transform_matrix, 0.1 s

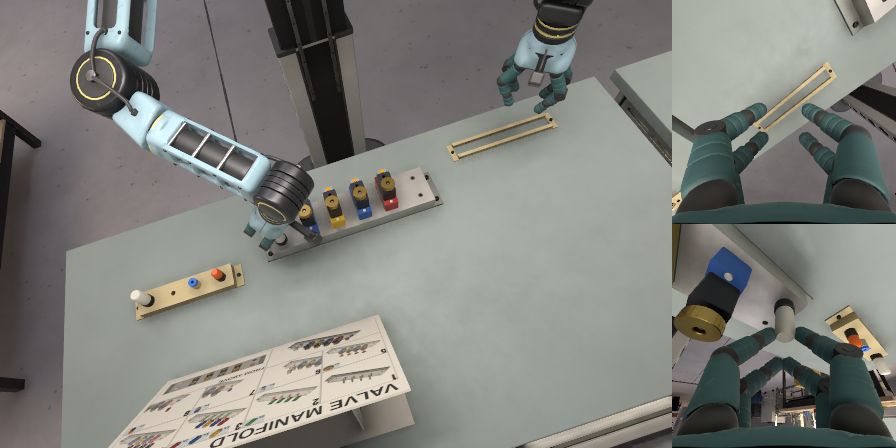R 452 -227 97, -33 -31 -89, 66 -75 2, 16, tips 18 -15 132, 19 18 131, -19 5 128, -19 -8 128. L 415 300 172, 1 0 -100, -67 -74 0, 35, tips 18 26 131, 19 -26 131, -19 -26 131, -19 26 131. Base. Camera 834 -110 763, -45 1 -89, 29 95 -14
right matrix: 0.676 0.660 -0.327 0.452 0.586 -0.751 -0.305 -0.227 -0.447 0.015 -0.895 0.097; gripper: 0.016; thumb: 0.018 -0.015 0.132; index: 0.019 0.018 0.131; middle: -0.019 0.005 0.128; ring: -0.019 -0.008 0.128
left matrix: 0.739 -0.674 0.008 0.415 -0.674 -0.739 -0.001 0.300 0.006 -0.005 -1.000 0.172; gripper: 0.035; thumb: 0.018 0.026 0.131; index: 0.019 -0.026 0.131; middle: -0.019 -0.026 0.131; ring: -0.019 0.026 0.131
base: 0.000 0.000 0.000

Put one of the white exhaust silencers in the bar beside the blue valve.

right matrix: 0.890 0.102 -0.444 0.450 0.084 -0.995 -0.059 -0.218 -0.448 0.015 -0.894 0.097; gripper: 0.001; thumb: 0.018 -0.004 0.128; index: 0.019 0.002 0.126; middle: -0.019 0.000 0.126; ring: -0.019 -0.002 0.126
left matrix: 0.739 -0.673 0.008 0.414 -0.673 -0.739 0.000 0.300 0.006 -0.005 -1.000 0.172; ring: -0.019 0.025 0.131
